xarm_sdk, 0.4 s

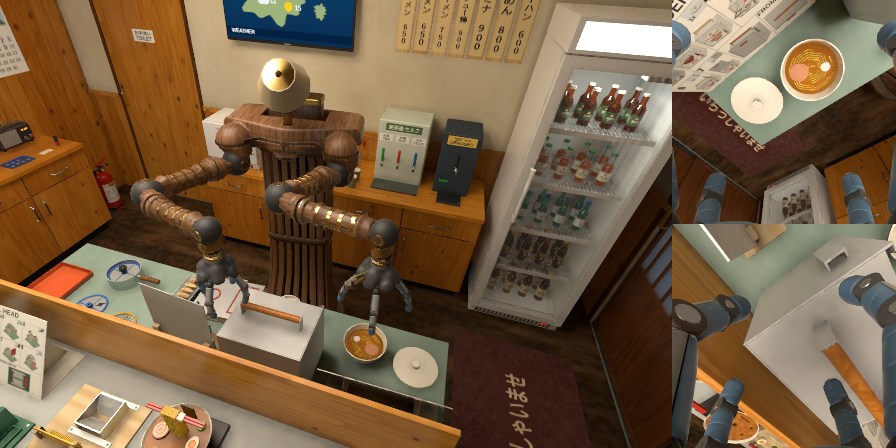R 721 -57 376, 0 0 -100, 0 100 0, 112, tips 0 -54 186, 77 0 185, 0 77 185, -77 0 185. L 698 456 428, 0 0 -100, 0 -100 0, 195, tips 0 110 179, 110 0 179, 0 -110 179, -110 0 179. Base. Camera 1491 434 1319, -79 -11 -60, -16 99 3
right.set_servo_cartesian([721.3, -57.4, 376.3, -180.0, -0.1, 180.0])
right.set_gripper_position(487)
right.move_thumb(0.0, -54.4, 185.8)
right.move_index(77.3, 0.0, 185.2)
right.move_middle(0.0, 77.3, 185.2)
right.move_ring(-77.3, 0.0, 185.2)
left.set_servo_cartesian([698.2, 456.2, 427.7, 180.0, 0.1, 0.0])
left.set_gripper_position(850)
left.move_thumb(0.0, 109.7, 178.9)
left.move_index(109.7, 0.0, 178.8)
left.move_middle(0.0, -109.8, 178.8)
left.move_ring(-109.8, 0.0, 178.8)
base.move(0.0, 0.0, 0.0)

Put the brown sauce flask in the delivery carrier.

right.set_gripper_position(157)
right.move_thumb(0.0, -3.5, 163.6)
right.move_index(48.3, 0.0, 183.6)
right.move_middle(0.0, 48.3, 183.6)
right.move_ring(-48.3, 0.0, 183.6)
left.set_servo_cartesian([698.2, 456.1, 427.9, 180.0, 0.1, 0.0])
